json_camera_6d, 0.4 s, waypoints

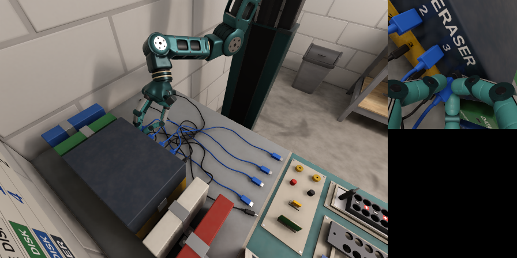R -164 -6 559, -50 86 9, -86 -48 -14, 10, tips 0 -16 152, 7 4 149, -14 8 152. Base. Camera 542, 3 -64 -77
{"arm": {"position": [-0.164, -0.006, 0.559], "rotation": [0.075, 0.144, -0.987, -0.865, -0.483, -0.136], "gripper": 0.010, "thumb": [0.000, -0.016, 0.152], "index": [0.007, 0.004, 0.149], "middle": [-0.014, 0.008, 0.152]}, "base": [0.000, 0.000, 0.000]}

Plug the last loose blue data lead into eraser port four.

{"arm": {"position": [-0.167, -0.003, 0.556], "rotation": [0.076, 0.143, -0.987, -0.865, -0.483, -0.136], "gripper": 0.000, "thumb": [0.000, -0.008, 0.148], "index": [0.003, 0.001, 0.146], "middle": [-0.005, -0.001, 0.147]}, "base": [0.000, 0.000, 0.000]}
